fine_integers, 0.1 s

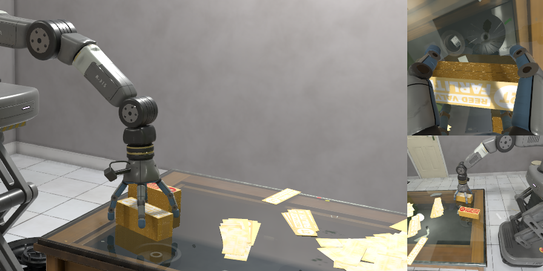R 563 -38 35, 12 -4 -99, -45 89 -9, 126, tips 0 -71 123, 70 0 123, 0 71 123, -70 0 123. Camera 1223 -1218 554, -40 89 -24, 91 42 6
56318,-3754,3527,-7143,29492,-1030,12610,0,-7063,12270,7026,0,12256,0,7075,12285,-7035,0,12291

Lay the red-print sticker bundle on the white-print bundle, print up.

56337,-3744,5594,-7140,29491,-1031,12610,0,-7175,12321,7341,0,12226,0,7275,12285,-7235,0,12291
